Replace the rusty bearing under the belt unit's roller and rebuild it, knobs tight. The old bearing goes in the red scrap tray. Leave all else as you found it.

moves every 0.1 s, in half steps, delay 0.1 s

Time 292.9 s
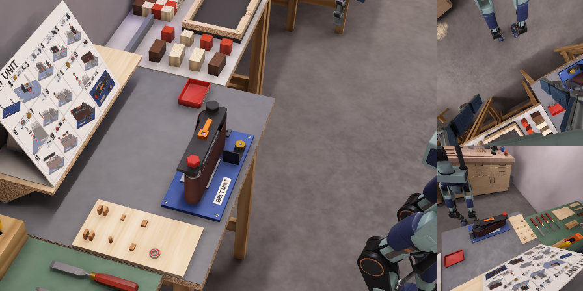C545 R599768661500600500443500418138e651674594

hold
B501501501
B503504503
B506509505
B509514508
B512519511
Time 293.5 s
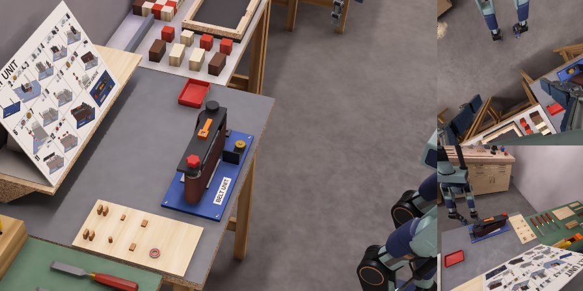C545 R596768660500600500444500417138e649674593

B515522514
B517526516
B519529517
B521532519
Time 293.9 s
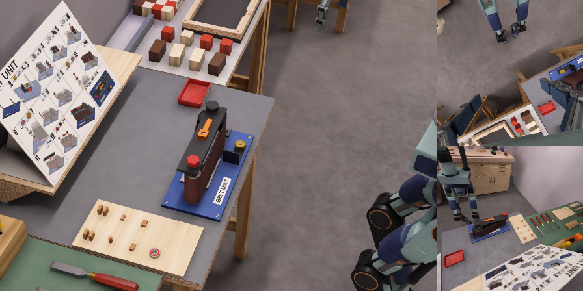C545 R583768652500600500447500415138e638674587

B523534521
B524536522
B524537522
B525539523
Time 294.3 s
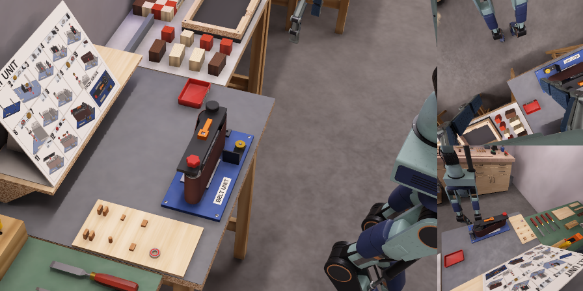C545 R562768639500600500453500412138e622674578

B525539524
B525538524
B524537522
B524536521
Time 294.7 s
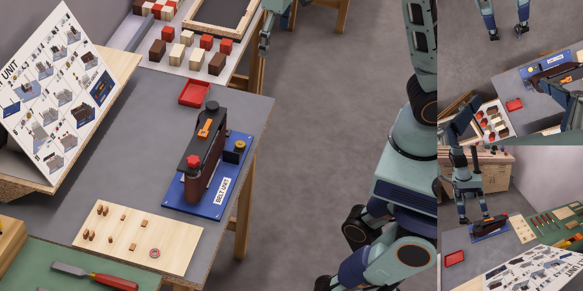C545 R540768622500600500459500409138e604674565

B522534521
B520531519
B518528517
B517524515
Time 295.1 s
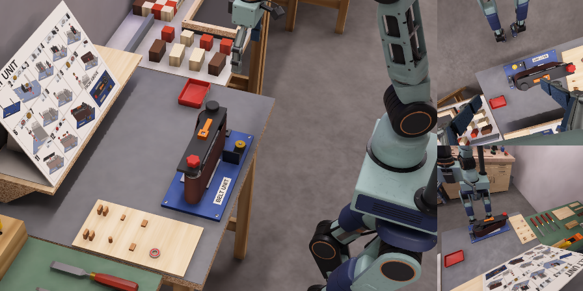C545 R521768606500600500465500406138e588674553

B514520513
B511516510
B508512507
B505508505
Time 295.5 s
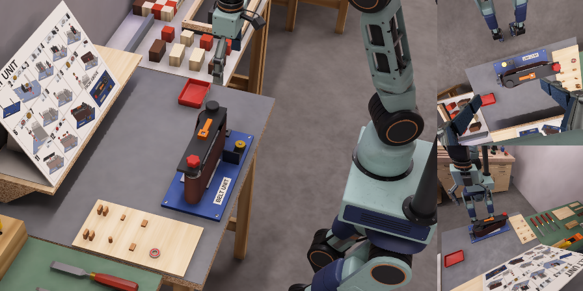C545 R510768595500600500468500405138e579674545

hold
hold
hold
hold
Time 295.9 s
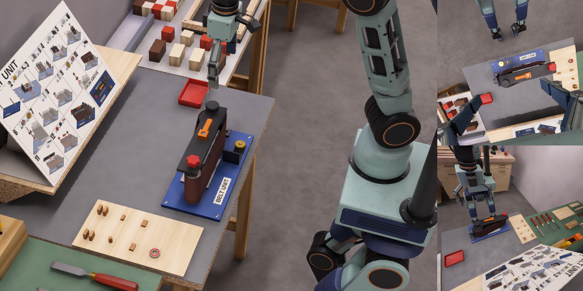C545 R508768593500600500469500405138e577674544

hold
hold
hold
R499506502500524500460
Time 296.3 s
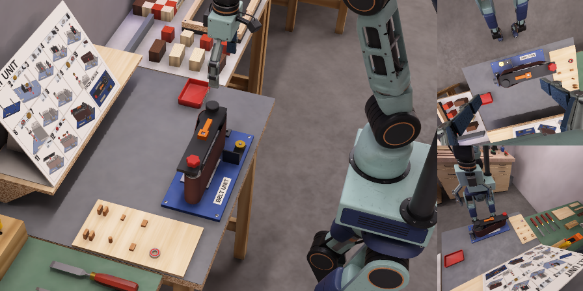C545 R508768593500600500469500405138e577674544

R498514506500552500460
R495524509500580500460
R493530510500598500460
R493536510500600500460
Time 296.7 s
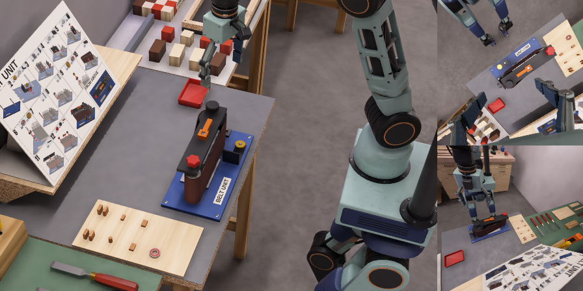C545 R507772595500600500431500428113e575675543

R492540512500598500460
R491544516500600500460e453522483
R490546518502606501460e447526481
R491546514502610501465e450528480
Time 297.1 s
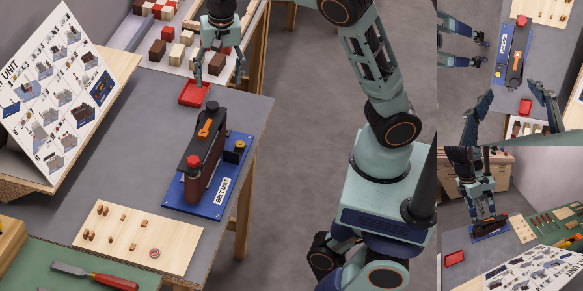C545 R506781598501600500400501496083e566679541

R492542512499608502500e454530481
R494538513499608502500
R494534511500610500500
R495530509502612501500
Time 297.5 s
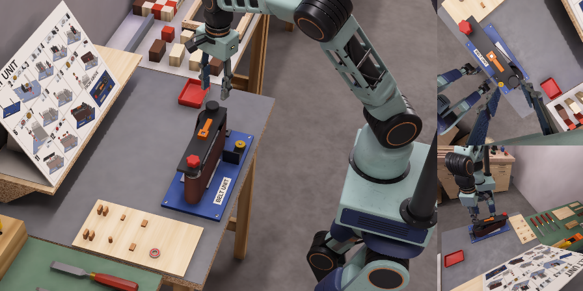C545 R505790601500600500429501571054e555686536

R494526506502610501500
R496524505500610500500
R498522506500608500500e457540476
R499518504500604500500e462540473
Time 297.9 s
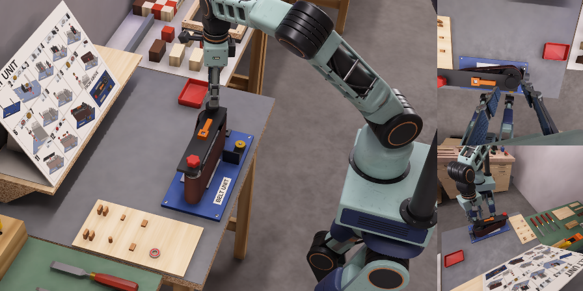C545 R504795602500600500505500600054e546693532

R497514503500598500500
R497508501500578500500
R499504502500552500500
R502502501500526500500
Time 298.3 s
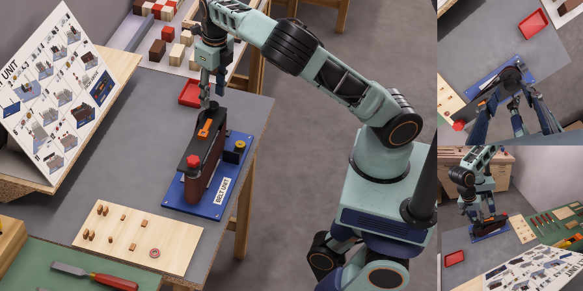C545 R504798602500600499564500577054e539701527

R502502501500508500500
hold
hold
R500516500
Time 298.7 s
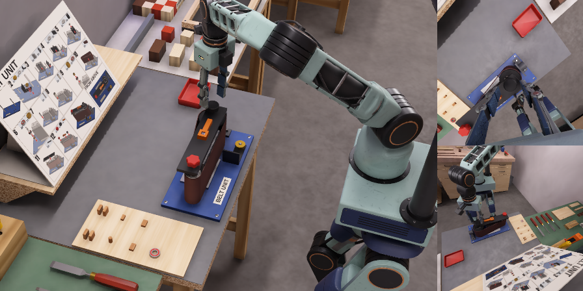C545 R504798602500600499570500572054e539702526

R502532501
R502536501
R500526500
R500514500
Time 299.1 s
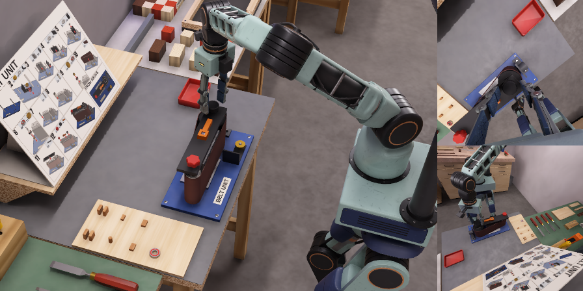C545 R504804602500600499570500572054e537704527

R500504500
hold
R500500500500500500471
hold
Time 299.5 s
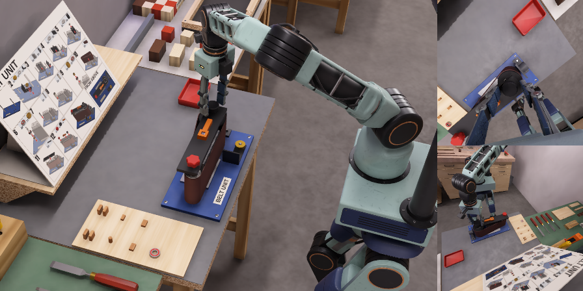C545 R504805602500600499570500572054e536704527

hold
hold
hold
hold
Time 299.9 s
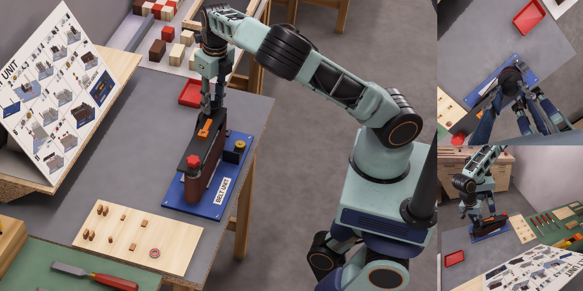C545 R504805602500600499570501572037e536704527

hold
hold
R500500500500452500500
R500500500500402500500e519474519
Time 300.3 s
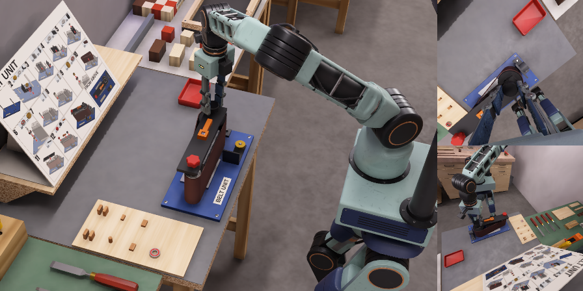C545 R504805602500600499567501575036e536704527

R500500500502382501500
R500500500502380501500
R500500500500380500500
R500500500500380500500
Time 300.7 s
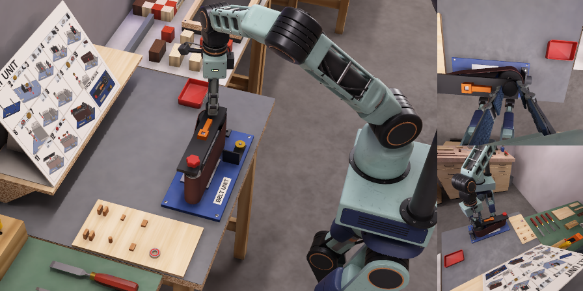C545 R504805603500600500486500599036e541698533

R500500500502380501500
R500500500500380500500e523478526
R500500500500380500500
R500500500500380500500
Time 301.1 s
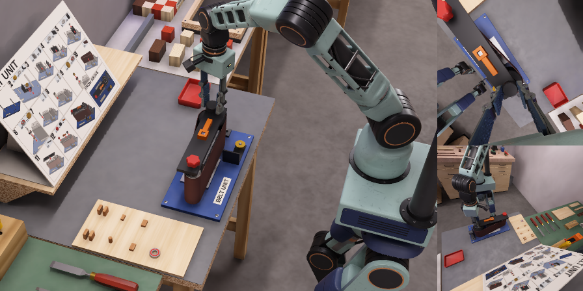C545 R503805603501600500414500551036e547692540

R500500500500380500500
R500502500500380500500
R500502500500380500500
R500502500498382499500
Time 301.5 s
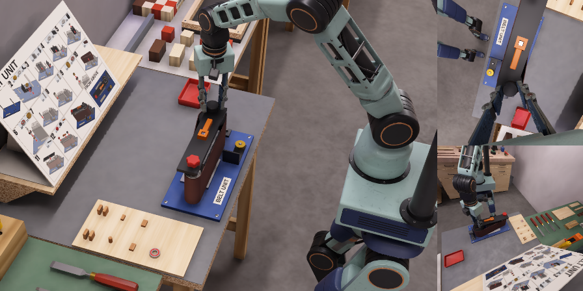C545 R503805603500600501407501464036e552688547

R500502500498380499500e517492526
R500500500500380500500
R500500500500382500500
R500500500500382500500
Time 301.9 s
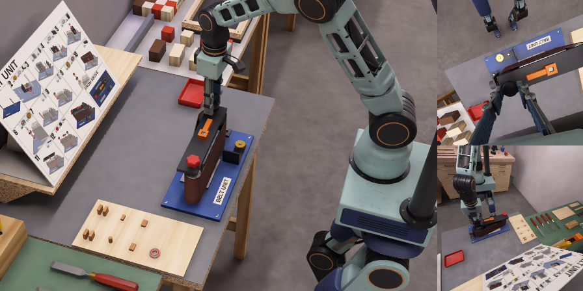C545 R502805602499600501471500404036e556686553

R500500500500382500500
R500502500500380500500
R500502500500380500500
R500500500501380498500
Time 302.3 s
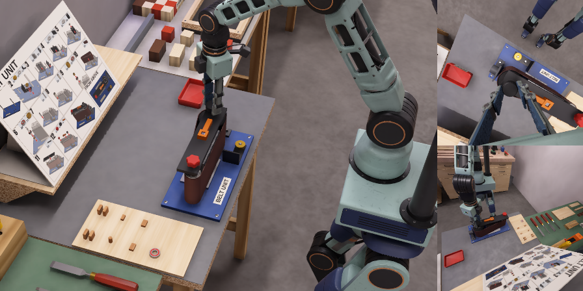C545 R503805602499600500556500417036e560684559

R500500500500380500500e511498518
R500500500500380500500
R500502500500380500500
R499502502500382500500
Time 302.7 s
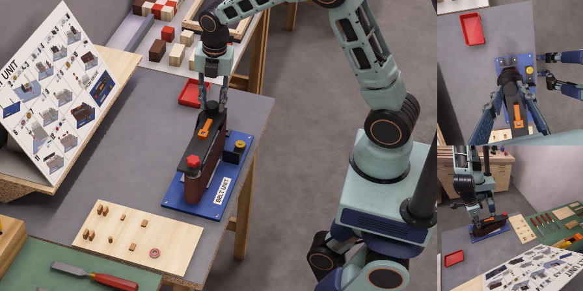C545 R504805602500600500600500492036e563684563

R499502502500382500500
R499500502500386500500
R500500500501410498500
R500502500501436498500e512502523
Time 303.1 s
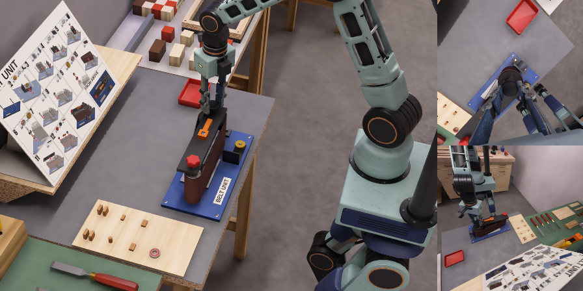C545 R504805602500600500572500570036e567684569

R500502500501448498500e519506540
R500504500501452498500e534514565
R500502500501456498515e541522576
R500502500500474500510
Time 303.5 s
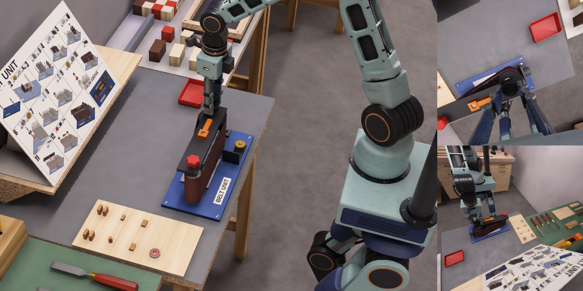C545 R504805603500600500540500592036e571685578

hold
hold
R500500500500512500500
R499500502500556500500
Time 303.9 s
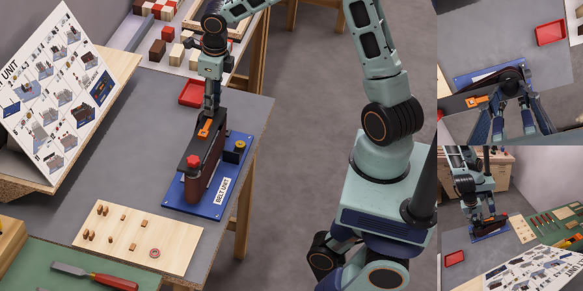C545 R504805603500600500533500594047e575687584

R500500500500598500500
R499500497500616500500
R501500498500620500500
R500500500500620500500
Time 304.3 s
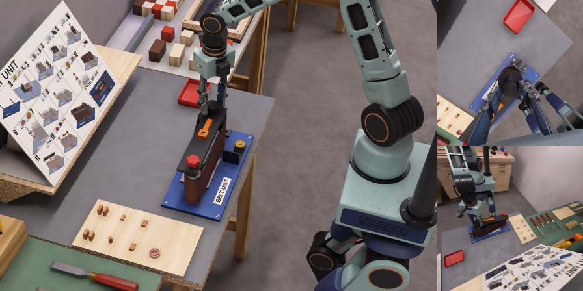C545 R504805602500600500587500550047e572686579

R500500500500620500500
R500498500500620500500
R500498500500620500500
R500500500500620500500
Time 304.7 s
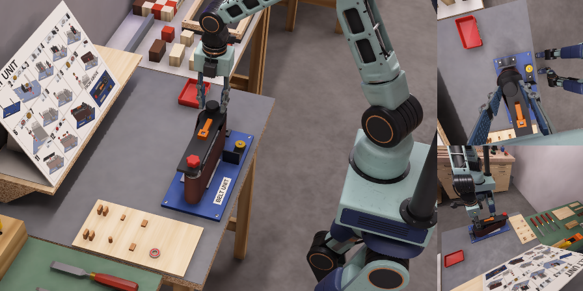C545 R504805602500600500593500463047e569684574

R500500500500620500500
R500500500500618500500
R500500500500618500500
R500500500500620500500
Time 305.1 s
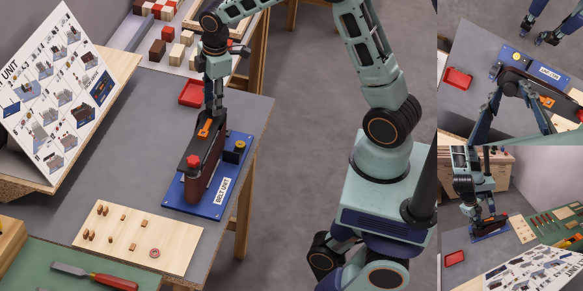C545 R503805602499600500529500404047e566684568

R500500500500620500500
R500500500500620500500
R500500500500620500500
R500500500500618500500
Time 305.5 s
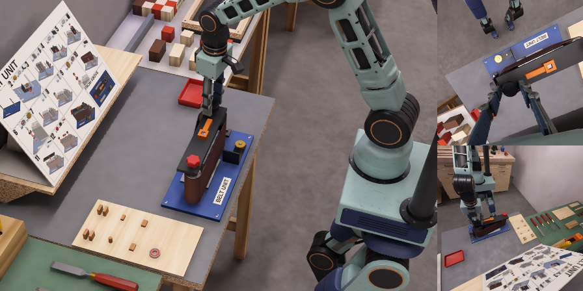C545 R503805603499600501443500418047e563684563

R500500500500618500500
R500502500500620500500
R500502500500618500500
R500500500500618500500
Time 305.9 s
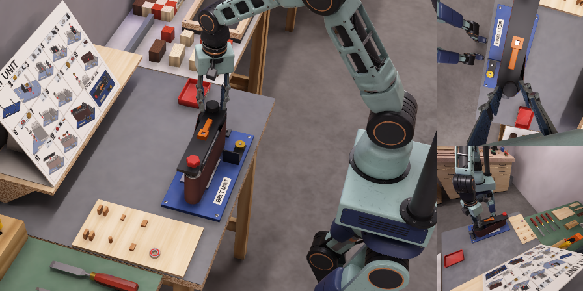C545 R503805603500600501400500493047e560684558

R500500500500618500500
R500500500500620500500
R500500500500618500500
R500500500500620500500
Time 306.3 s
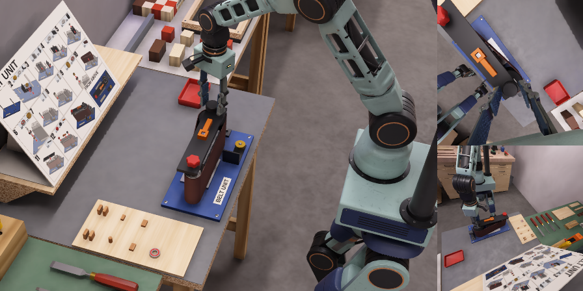C545 R504805603500600500432500573047e556686553

R500500500500620500500
R500500500500622500500
R500500500500620500500
R500500500500618500500
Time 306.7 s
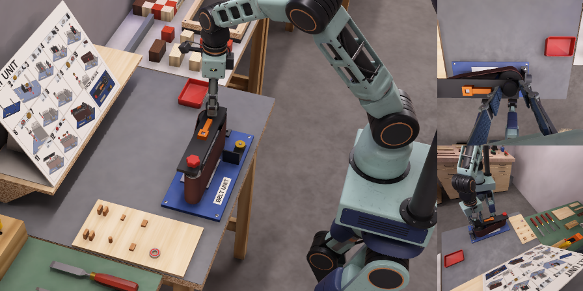C545 R504805603500600499515500599047e552688546

R498500499500608500478
R498500499501564498500
R500500500501522498500
hold
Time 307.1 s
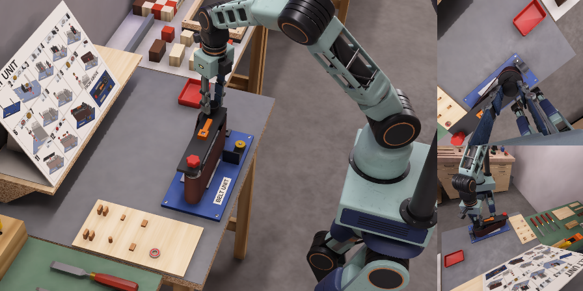C545 R504805602500600500570500572036e548691541

hold
hold
hold
hold
R500500500500450500500
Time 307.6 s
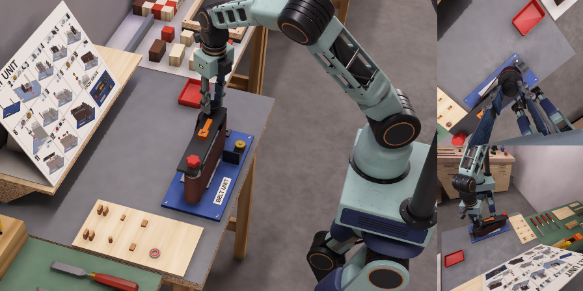C545 R504805602500600500570500571036e548691541

R500500500500400500500
R500500500500382500500
R500500500500382500500
R500500500500380500500
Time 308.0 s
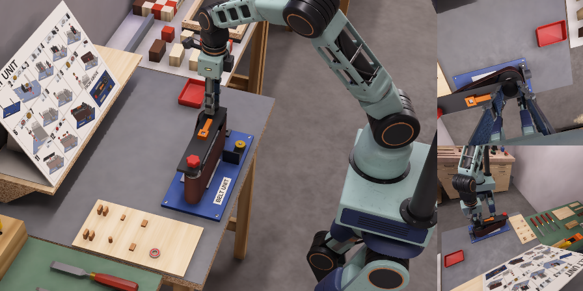C545 R504805603501600500519500598036e551689545

R500500500500380500500
R500500500500380500500
R500500500500382500500
R500500500500380500500
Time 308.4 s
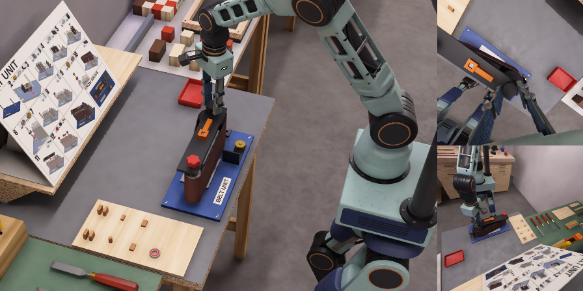C545 R504805603501600501435500576036e556686551

R500500500500380500500
R500500500500380500500
R499500502500380500500
R499500502500378500500
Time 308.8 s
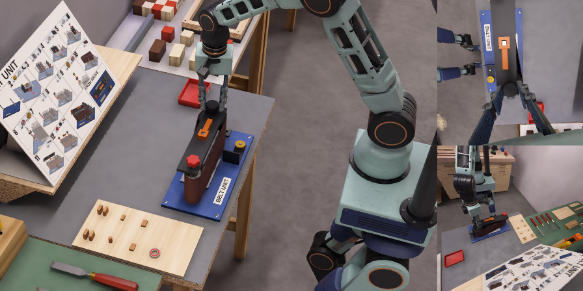C545 R503805603500600501400500497036e560684557

R500500500500380500500
R497500501501382498500
R497500501501382498500
R497500501501382498500
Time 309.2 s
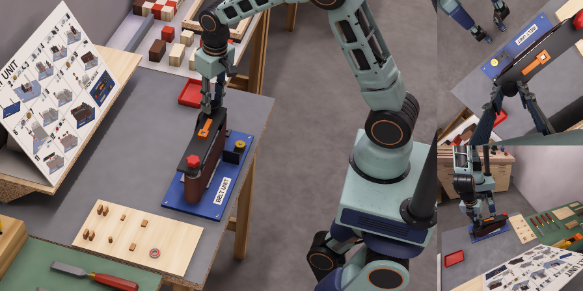C545 R503805603499600501441500420036e563684563

R498500499501380498500
R498500499500378500500
R498500499500382500500
R498500499500380500500
